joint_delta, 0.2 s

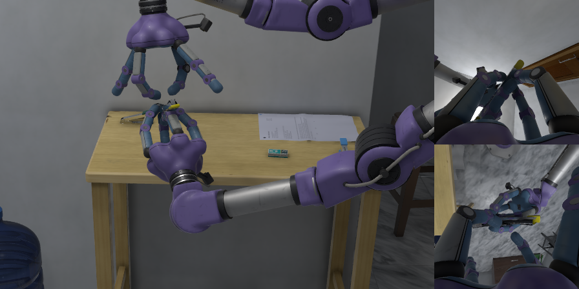R joints 68 -13 40 73 -152 21, 728 -41 298, -15 21 -97, 53 84 10, 34, tips 0 -27 163, 146 0 158, 0 26 163, -144 0 160. L joints 37 -8 33 148 -91 -96, 733 -64 252, 33 -81 49, 18 -45 -87, 0, tips 0 25 179, 15 0 180, -1 15 155, -17 0 181. Camera 514 1433 853, 6 -91 -41, -100 -8 2

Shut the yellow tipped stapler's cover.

R494489515511478621501t500500500i500500501m500500500r497500497 L500500501499501500501t500500500i494501497m499500500r506500497
